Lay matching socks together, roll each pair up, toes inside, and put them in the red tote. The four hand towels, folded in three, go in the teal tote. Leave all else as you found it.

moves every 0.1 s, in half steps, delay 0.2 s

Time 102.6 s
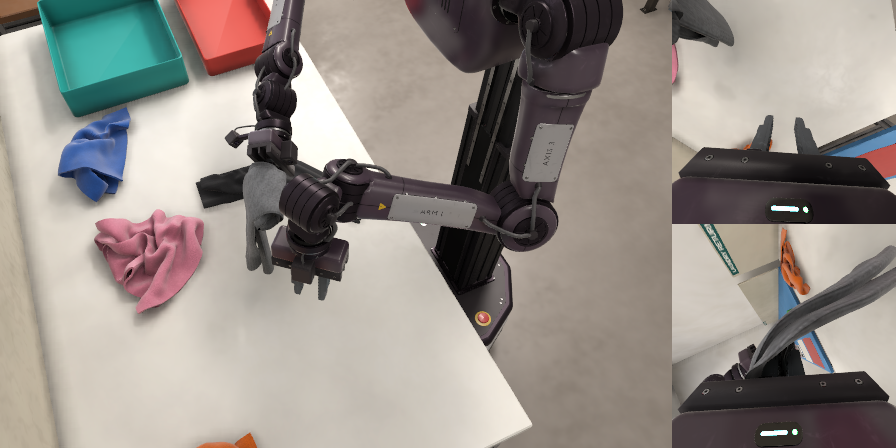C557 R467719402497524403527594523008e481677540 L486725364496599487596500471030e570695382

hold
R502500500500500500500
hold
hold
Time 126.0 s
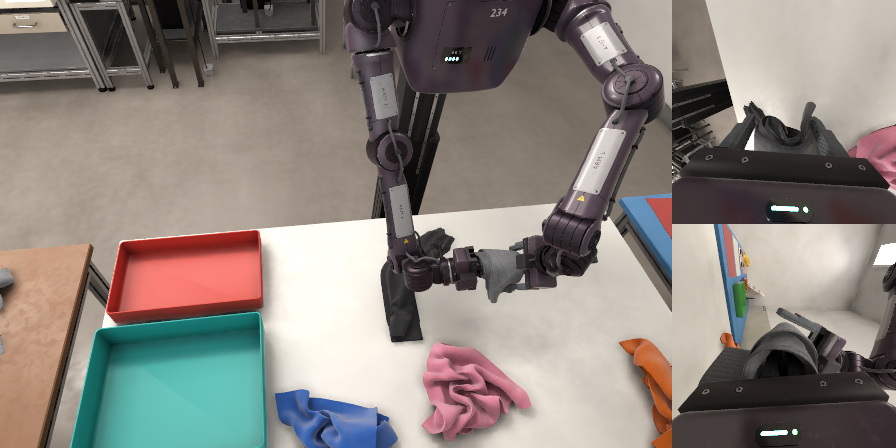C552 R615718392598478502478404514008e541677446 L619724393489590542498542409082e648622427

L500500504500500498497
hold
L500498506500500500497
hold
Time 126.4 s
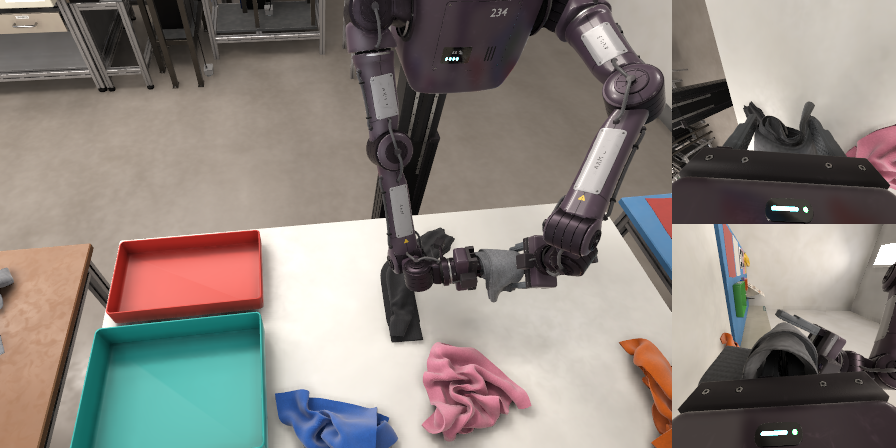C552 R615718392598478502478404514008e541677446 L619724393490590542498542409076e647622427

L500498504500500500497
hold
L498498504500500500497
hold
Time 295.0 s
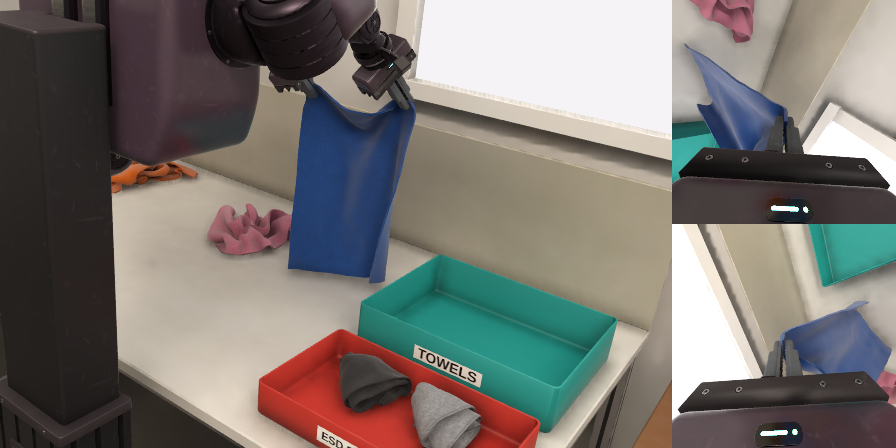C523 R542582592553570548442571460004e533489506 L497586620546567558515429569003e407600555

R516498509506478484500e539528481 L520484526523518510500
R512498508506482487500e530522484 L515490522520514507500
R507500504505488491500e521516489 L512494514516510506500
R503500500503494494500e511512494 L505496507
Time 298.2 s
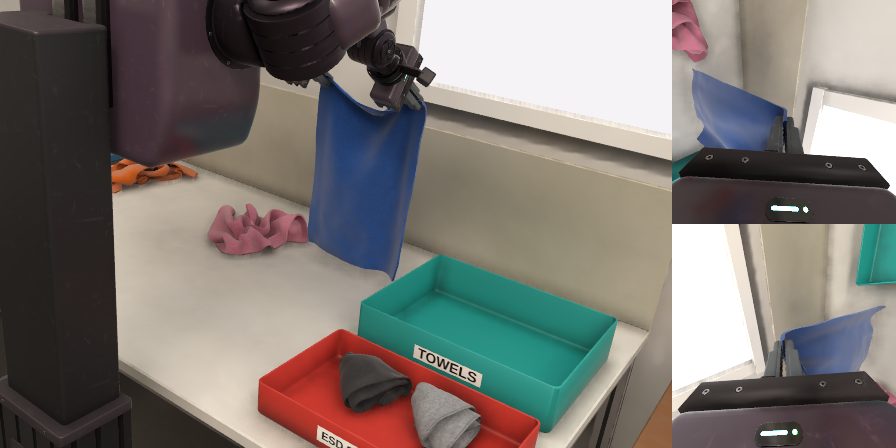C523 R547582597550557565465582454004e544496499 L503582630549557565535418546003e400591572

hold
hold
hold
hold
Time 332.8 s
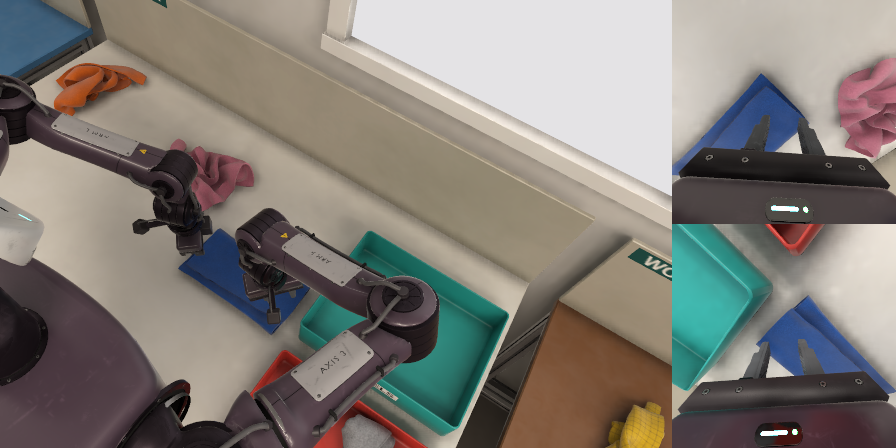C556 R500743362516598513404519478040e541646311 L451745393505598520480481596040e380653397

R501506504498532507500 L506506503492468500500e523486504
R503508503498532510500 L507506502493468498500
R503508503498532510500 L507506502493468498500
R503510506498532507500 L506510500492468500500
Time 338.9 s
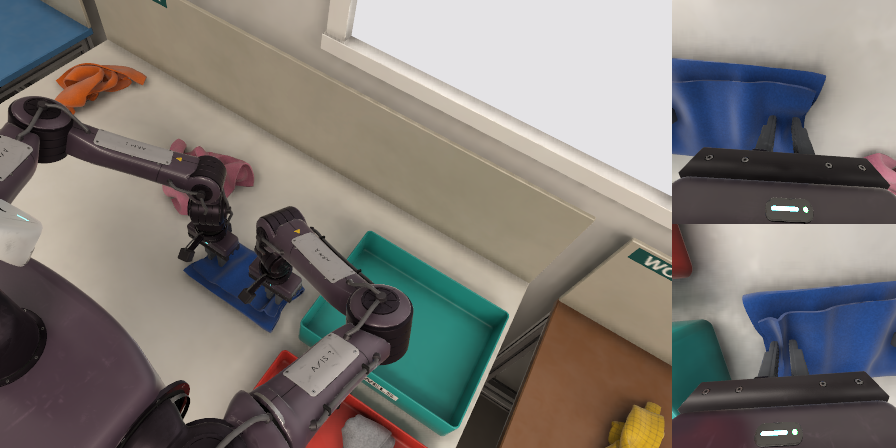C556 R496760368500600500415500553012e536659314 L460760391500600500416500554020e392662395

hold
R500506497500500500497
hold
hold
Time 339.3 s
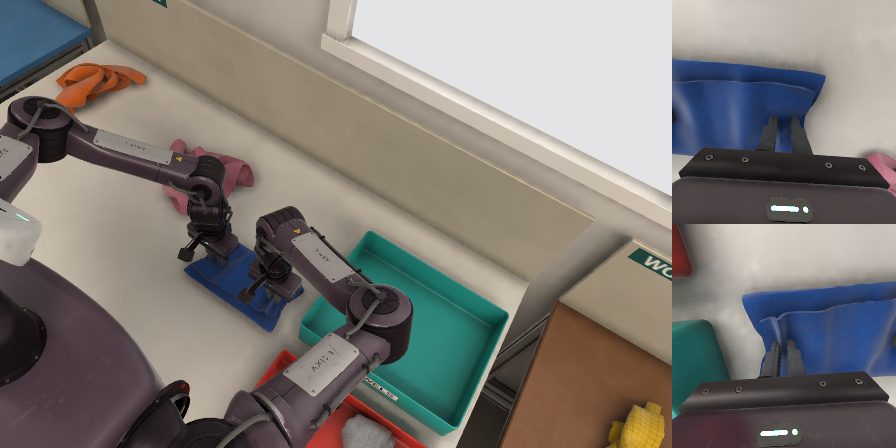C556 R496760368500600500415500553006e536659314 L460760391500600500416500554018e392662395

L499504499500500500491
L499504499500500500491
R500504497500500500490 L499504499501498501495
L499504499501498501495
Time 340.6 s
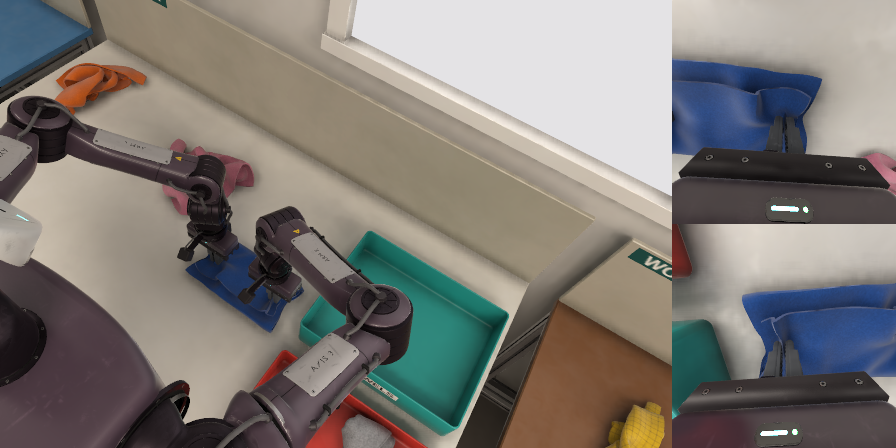C556 R496760368501600500415500553005e536659314 L460759391500600500416500554004e392662395

R500486497499502501500 L500488497
R500480497 L500482497
R499476499 L500478497
R499476499 L500476497
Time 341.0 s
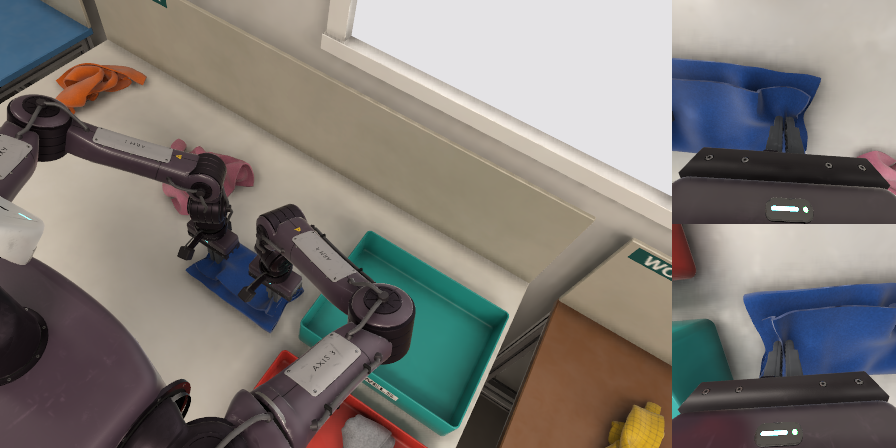C556 R496758368500600499416500554005e536659314 L460757390500600500416500554004e392661396

R499476499 L500476497
R499476499 L501478499501498501500
R499480499 L501482499
R500488497 L500488497
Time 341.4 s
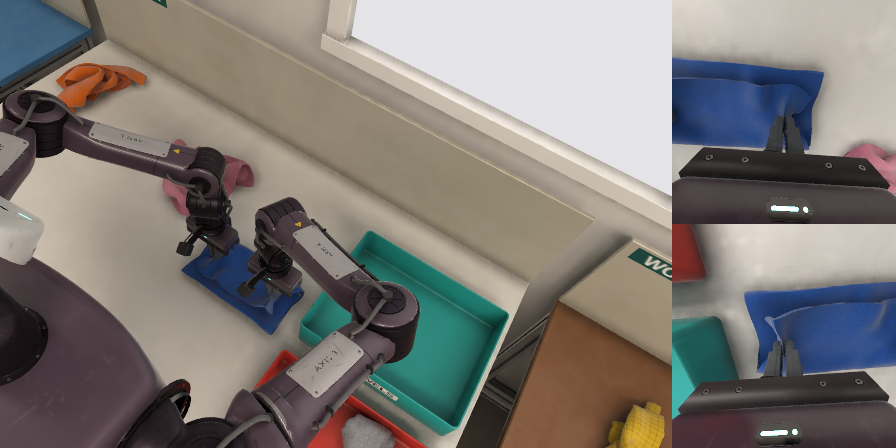C556 R496752368500600500416500554005e537656314 L460752390500600500416500553004e391659396

R500494497 L499494499
L499496499
hold
R500498497501500501500
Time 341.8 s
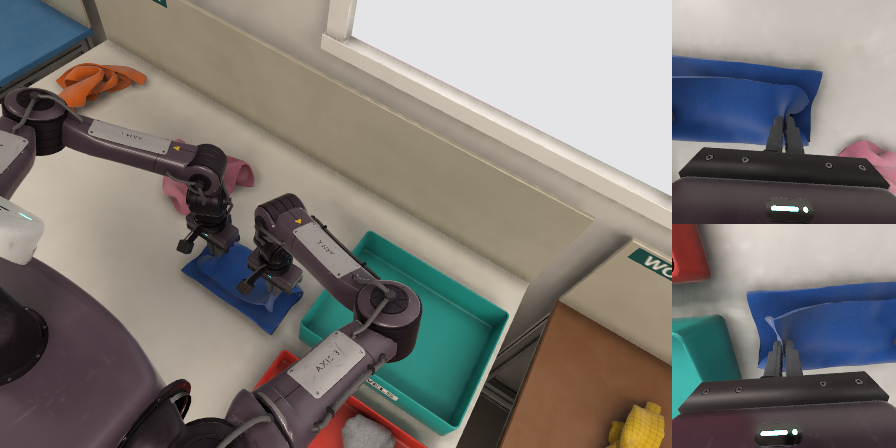C556 R496751368500600499416500554005e537655314 L461750390500600500415500553004e391658396

hold
L500500497
hold
R499500499
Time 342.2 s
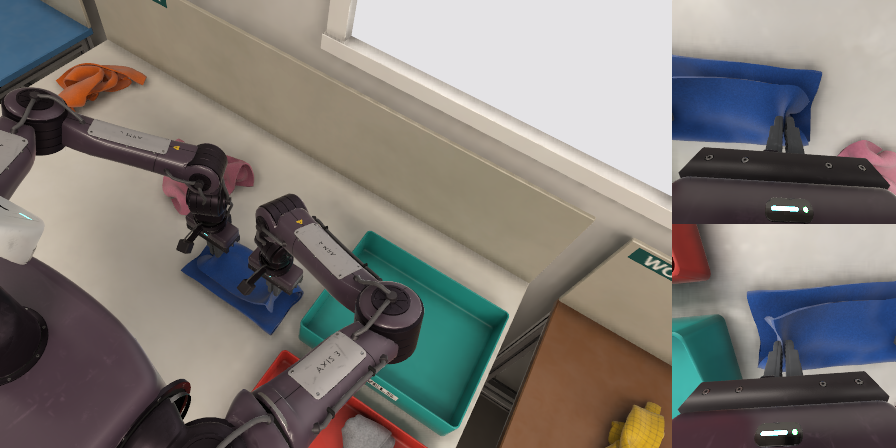C556 R496750368499600500416500554005e538655313 L461750390500600500415500553004e391658396

hold
R500504497 L499504499
R500510497 L499510499
R500518497 L499518499
R500522497 L497522500
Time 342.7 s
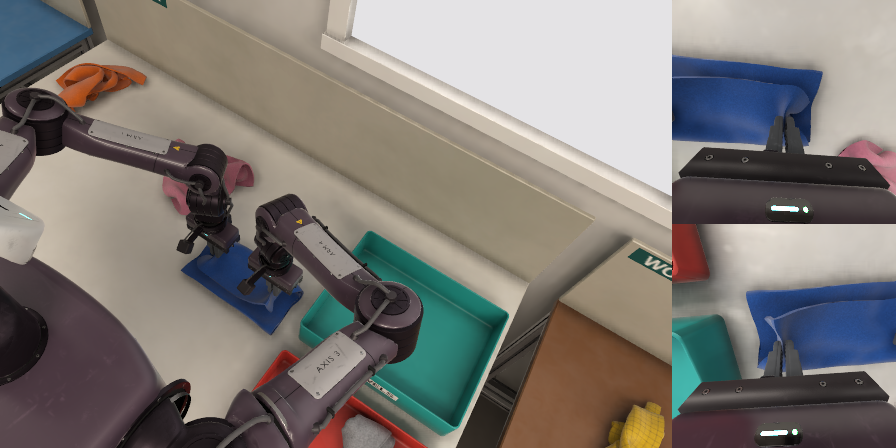C556 R496751368499600500416500554005e538656313 L461751391500600500415500553004e392658396

R502524496 L496524498500502500500
R502522496 L497524497
R500518497 L499520499501500499500
R500514497 L500512500
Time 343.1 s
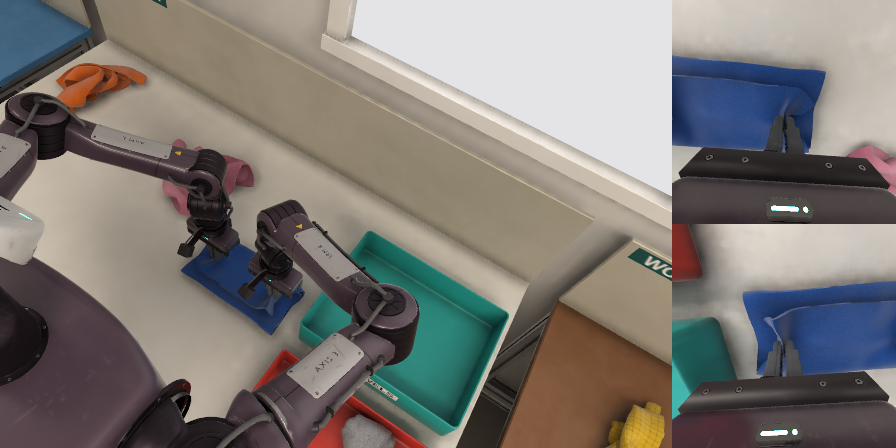C556 R496756368499600500416500554005e537659313 L460756391500600500416500554004e392661395

L499506499
hold
hold
R503500497500500500538 L497502500500500500538
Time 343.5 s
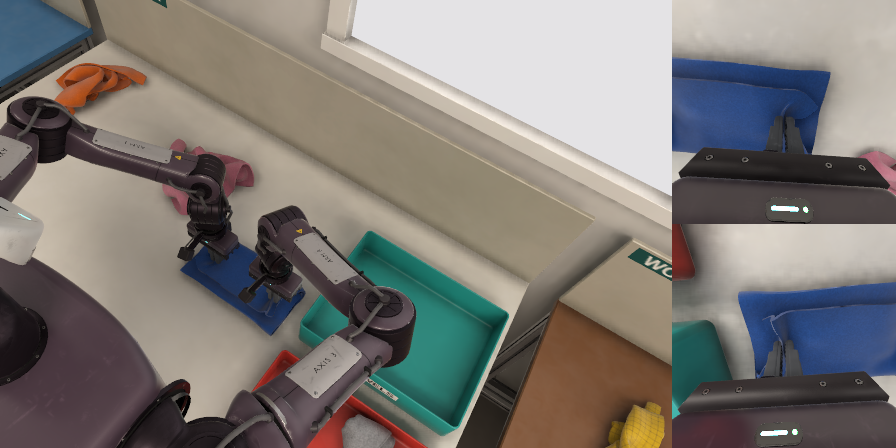C556 R496759368499600500416500554005e537660313 L460759391500600500416500554004e392662395

R504500496 L494502500
R506500495 L491502503
R509500492 L490502504
R509500492 L490500504
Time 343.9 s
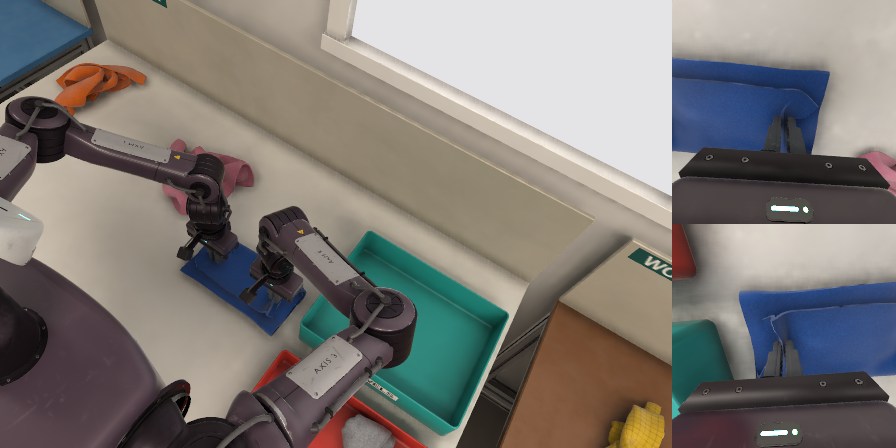C556 R497759367499600500416500554005e537660313 L459759391500600500416500554015e391662395

R509500492500500497500 L490500504
R509500492e501492501 L490500504
R510500493 L489500502499500501500
R509498495500500500497 L490500504
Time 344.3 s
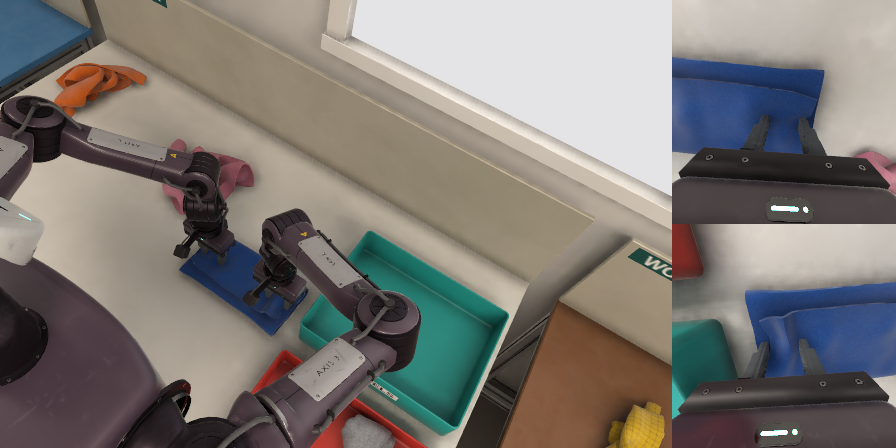C556 R499759366500600500416500554043e538660312 L458759393500600500416500554042e389662395

R506498495 L493500504
R502500496 Le504494502
hold
hold
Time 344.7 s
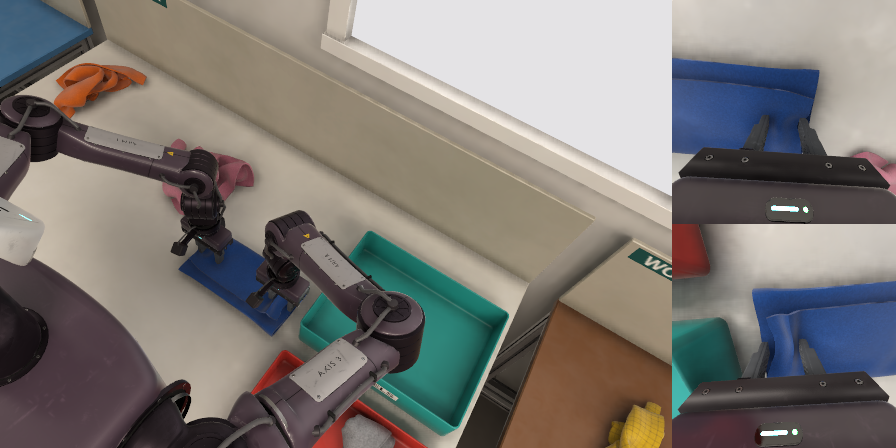C556 R501759365500600500416500554040e539658311 L456759393500600499416500554042e388662395

hold
L499500499
hold
R500498497500500500503
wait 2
R499500499
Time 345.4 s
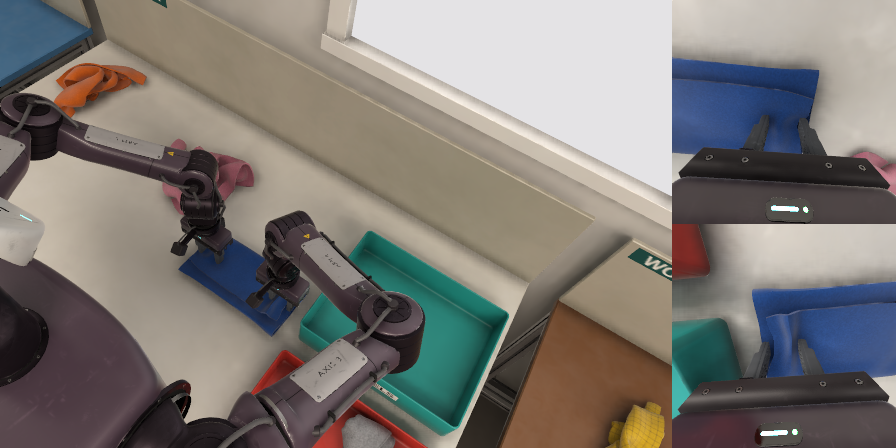C556 R500759365500600500416500554040e539659311 L456759393500600499416500554042e388661396

R499502499
L499502499
hold
R499500499500500500497 L499500499
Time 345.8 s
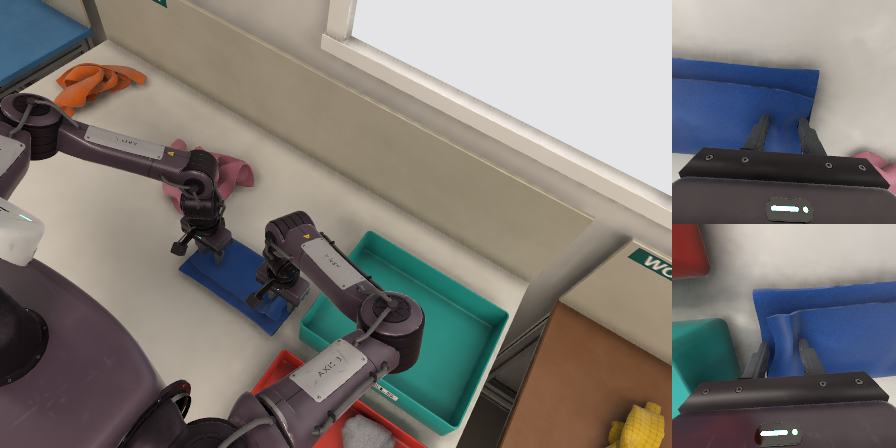C556 R500759365500600500416500554043e539659311 L456759393500600499416500554042e388661396

hold
hold
hold
hold
hold
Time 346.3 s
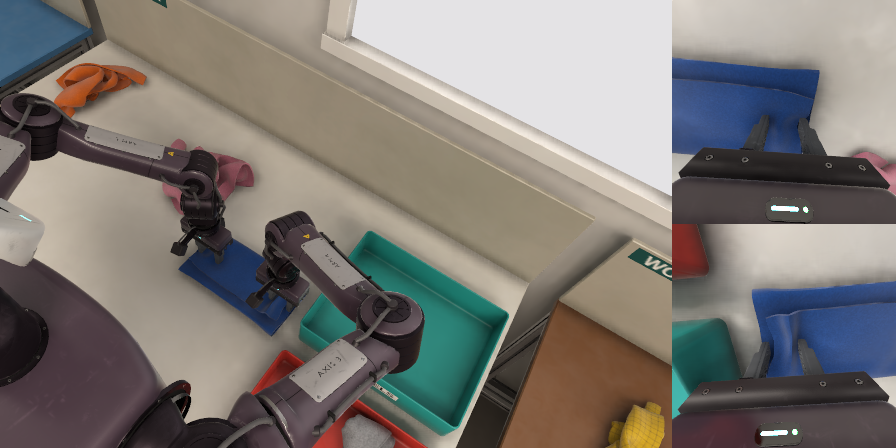C556 R500759365500600500416500554040e539659311 L456759393500600499416500554042e388661396

R496500496 L494500497
R487500495 L485500495
R480502494500500500503 L478500494
R478502494 L476500492
R478500494 L478500494
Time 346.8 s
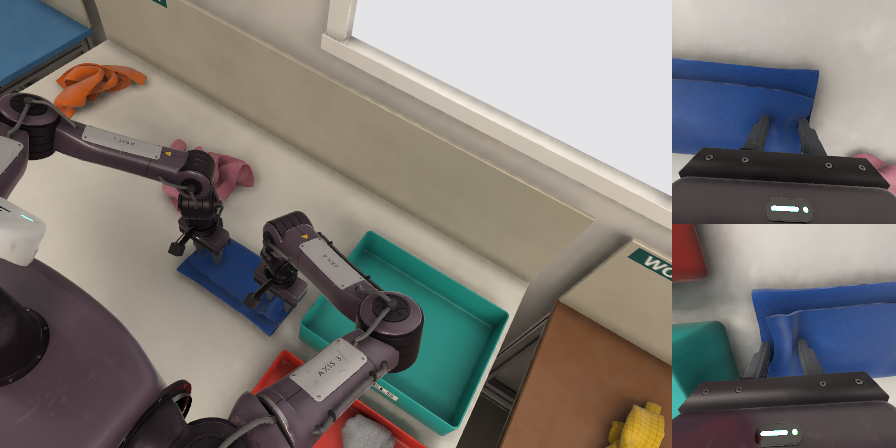C556 R498760365500600500416500554040e538659311 L454759393500600499416500554042e386661396

R479500492 L478500494
R479502492 L478500494
R478502494500500500497 L478500494
R478500494 L478500494
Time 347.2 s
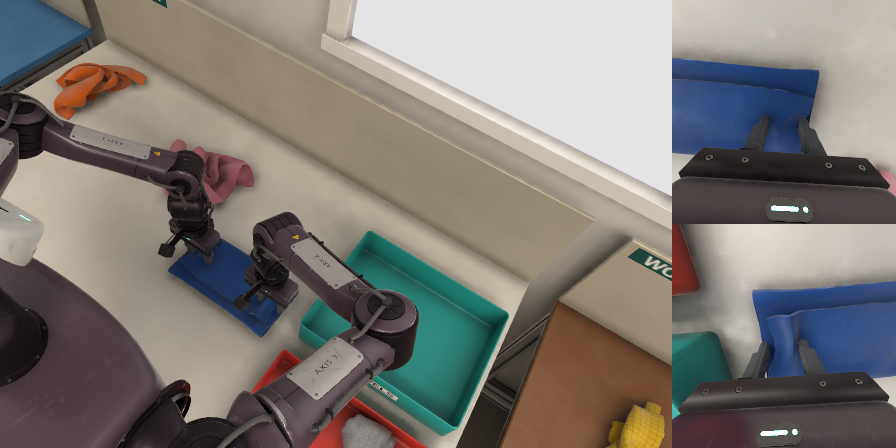C556 R494760364500600500416500554043e537660312 L449759392500600500416500554042e382661395

R479502492 L478500494
R479502492499500499496 L478500494
R479502492499500499509 L479500492
R483502494 L483500494
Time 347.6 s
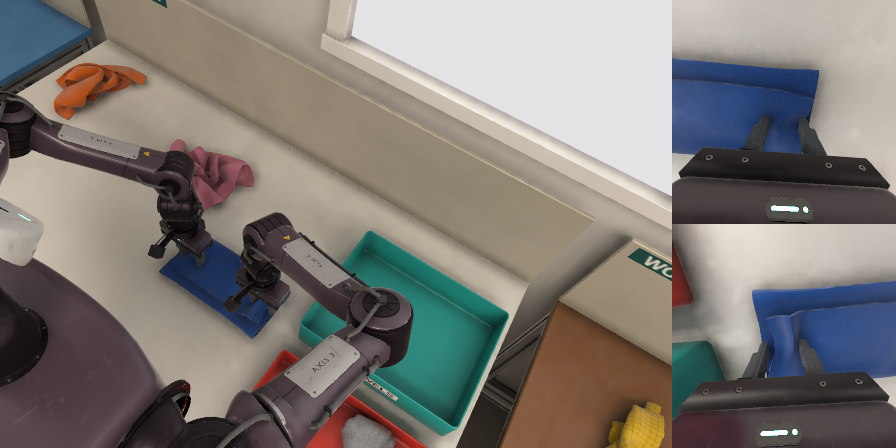C556 R489760363500600500416500554043e536661314 L445759391500600500416500554042e378660395

R493502496500500500500 L492500497
hold
hold
hold
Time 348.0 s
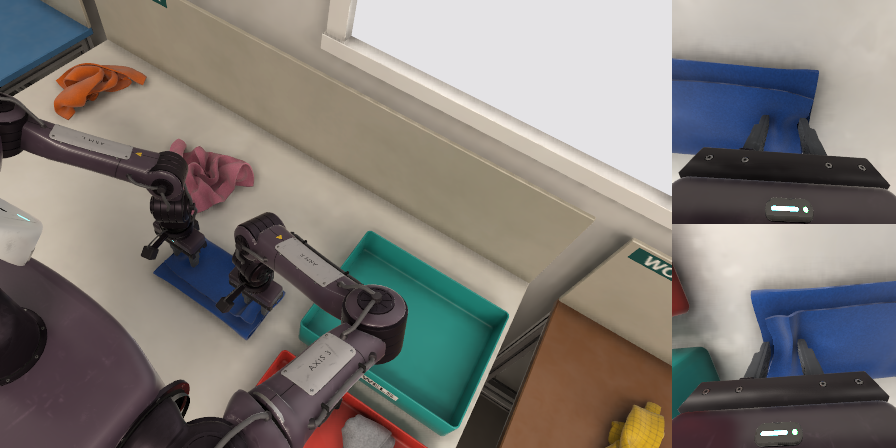C556 R486760362500600500416500554042e534662315 L442759390500600500416500554042e375660394

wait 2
R502496496501500501520 L499494499500500497520
R504490496503500506500 L496488501497500494500
R506482495507500510500 L494482503495500491500
R507476493508500512500 L494478503492500488500
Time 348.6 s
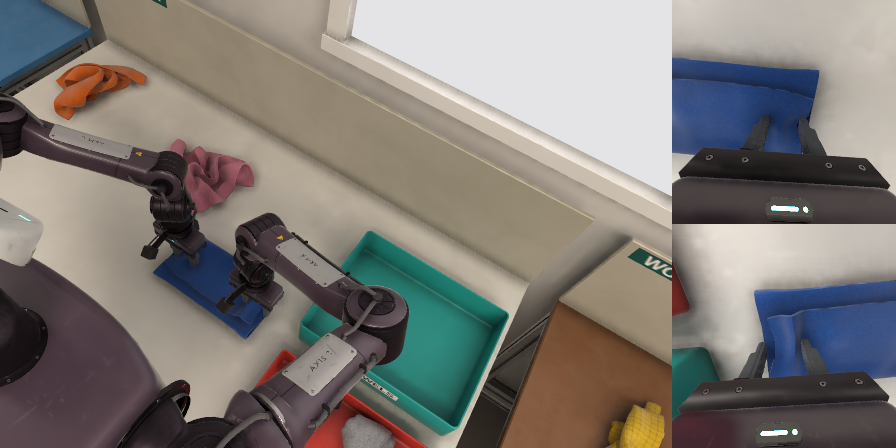C556 R487759362500600500416500554056e535662314 L442759390501600499416501554042e374660394

R509474492508500512500 L493476501492500486500
R507474493509500513500 L493476504493500487500
R506478495507500510500 L494480503493500490500
R506484495504500507500 L496486501496500493500
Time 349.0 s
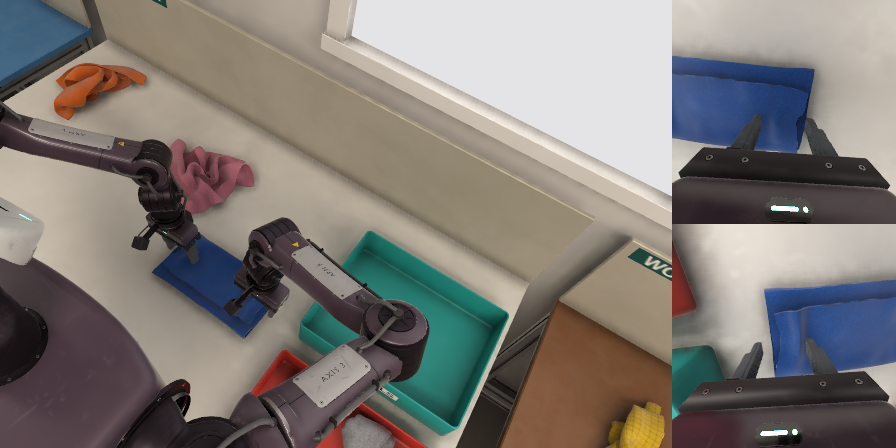C556 R488755361492600505416490554062e542660307 L440755391509599494416511553062e365658393

L499492499
R501498499501500501500
hold
hold
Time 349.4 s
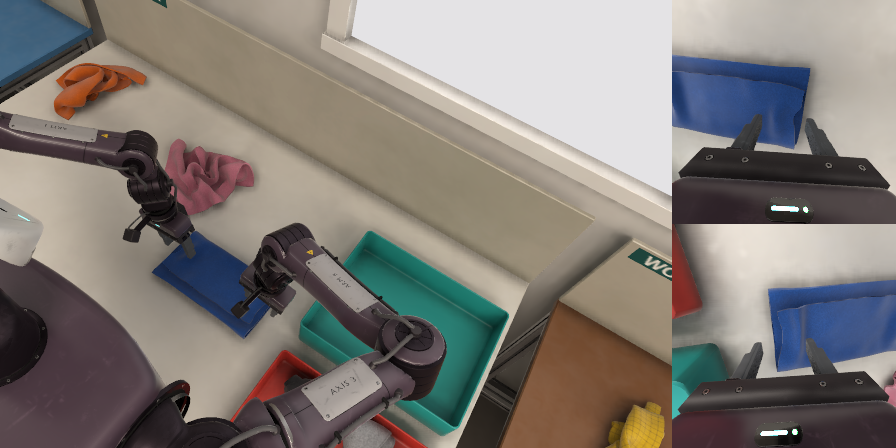C556 R489752360486599509417483553062e546659302 L439752392515599491417517553062e360656391

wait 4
R500500497
hold
hold
hold
R496506498 L500506497
R490514501 L500516497
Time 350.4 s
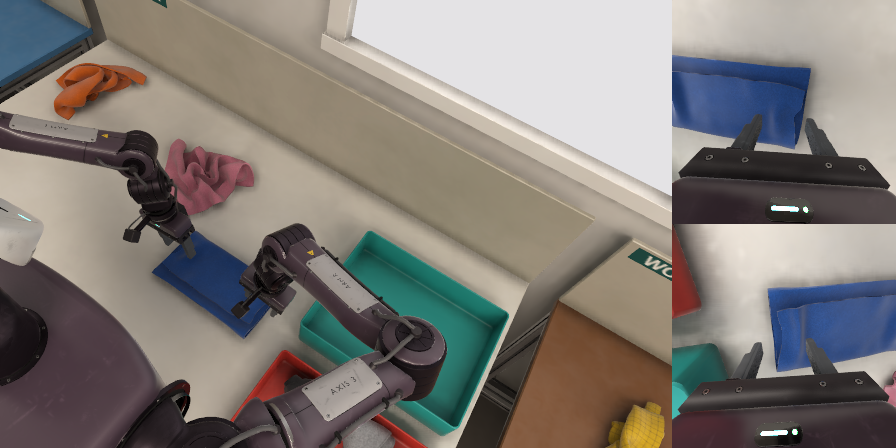C556 R489752360486599509417483553062e546659302 L439752392515599491417517553062e360656391

R487522504 L500524497
R487526507 L500526497499500499500
R491524503501500501500e490510510 L500522497
R496518498e494504505 L499518496
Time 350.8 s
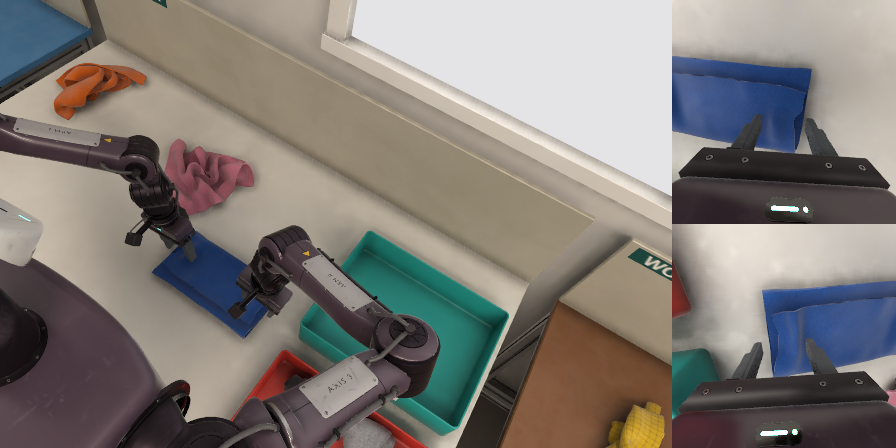C556 R487756361486599509417483553062e544661304 L439756392515598491417517553062e361658391

R499512499 L500514497
R500510497 L500510497
R500506497 L500506497
R500504497
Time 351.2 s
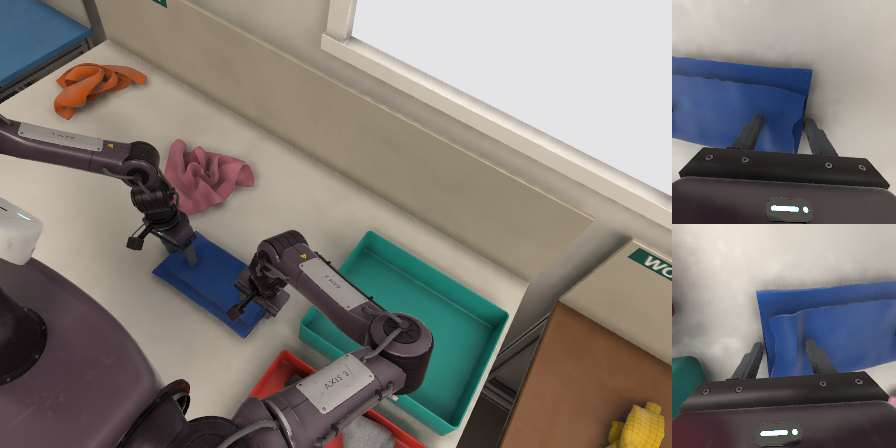C556 R486760362485598510417482553062e543663305 L439760392515598490417518553062e362659391

hold
hold
R499500499501498501490 L504500496499500499486
R496500501501498504490 L506502495
R494502503503500506490 L509502492497500497500
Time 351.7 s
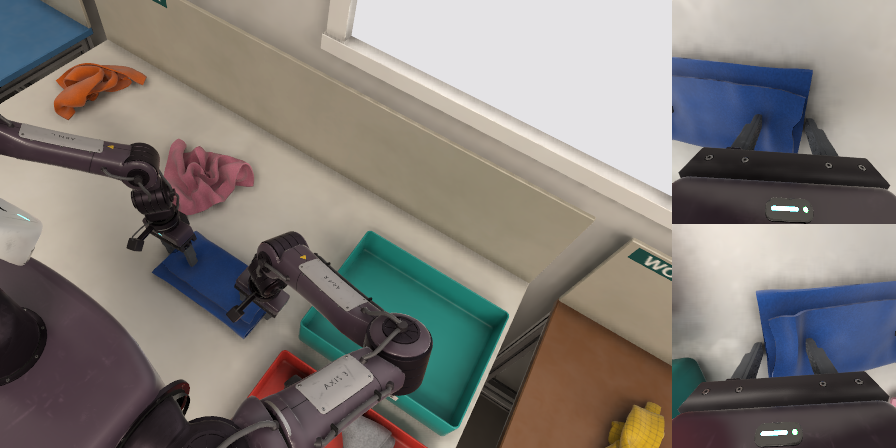C556 R486760362485598510417482553062e542664305 L439760392515598490417518553062e362660391

R493502504504500504500 L512502492496500496500
R493502504504500504490 L507502496
R496502501
hold
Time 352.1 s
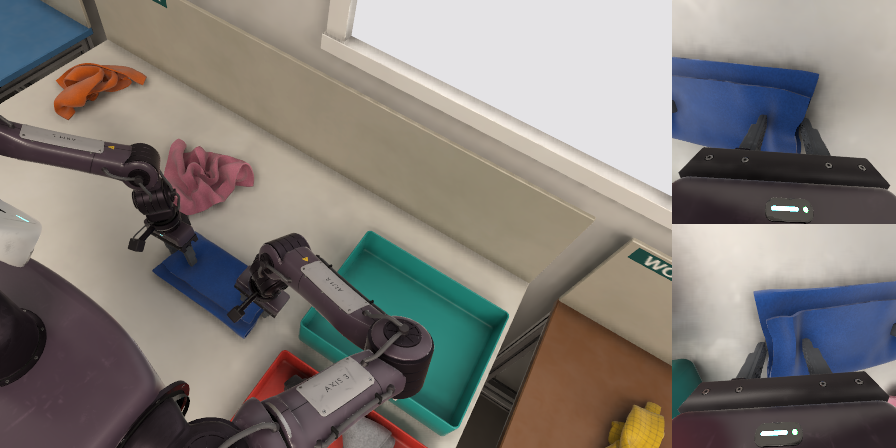C556 R485760363483598511417479552052e543664304 L440761391517598489417520552048e362660391

R497502500501500501494
hold
hold
hold
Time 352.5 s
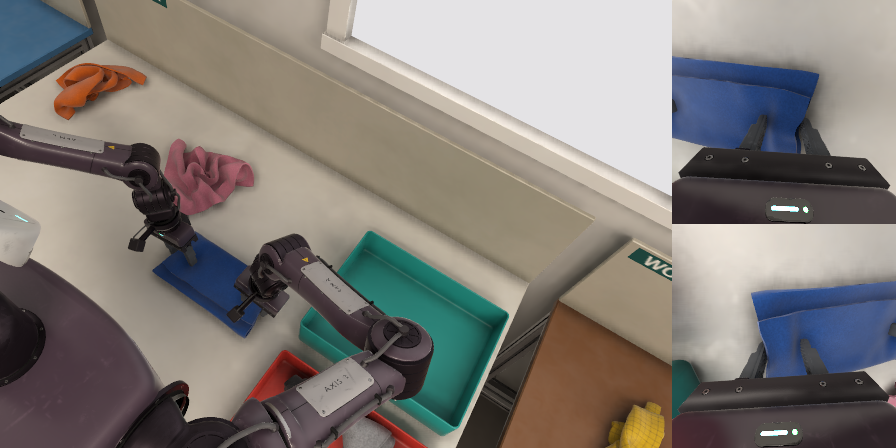C556 R485761363482598512417479552046e543664304 L440761391517598489417520552048e362660391

hold
R496502501501500504490 L507502493497500494490
R494502503504500507500 L512502492495500489490
R494502503504500507497 L513502491493502487490
R493502504505500509500 L516504488493502490500
R497502503 L512506492496500493500
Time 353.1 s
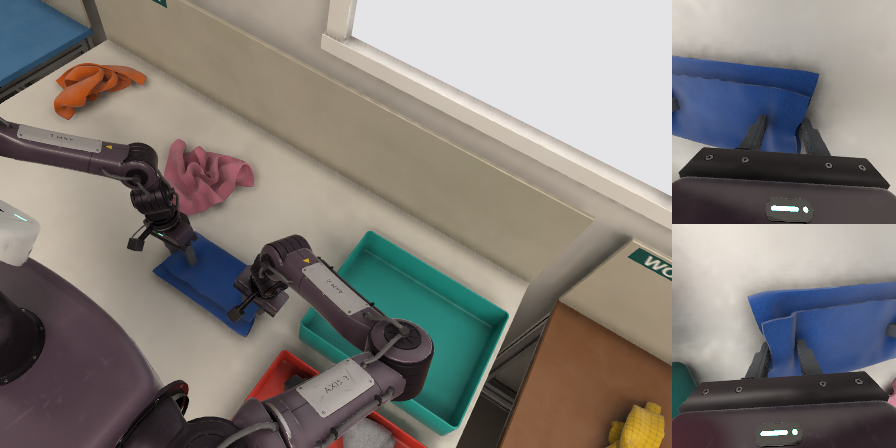C556 R484761363480597512418476552037e543665303 L440760391519597488418523552049e361660390

L507504496499500496495
hold
hold
R497504503501500501503
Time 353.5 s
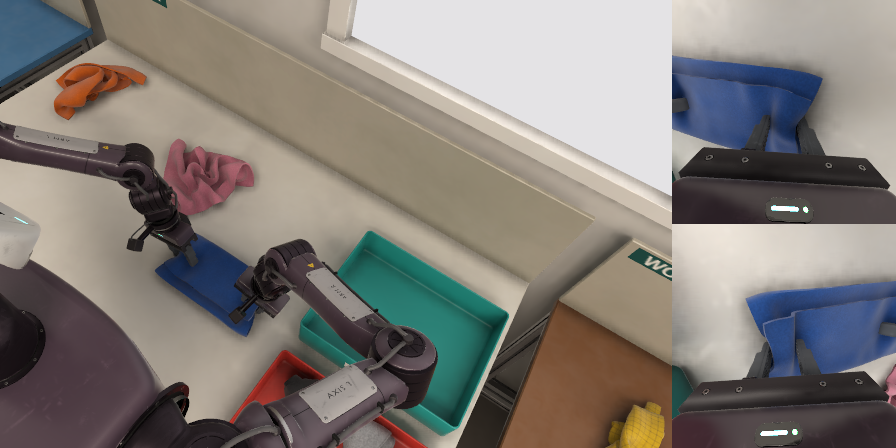C556 R483760364477596514419473552034e544665301 L442760390523596486419527552040e360661390

hold
hold
hold
R497504503501500501503
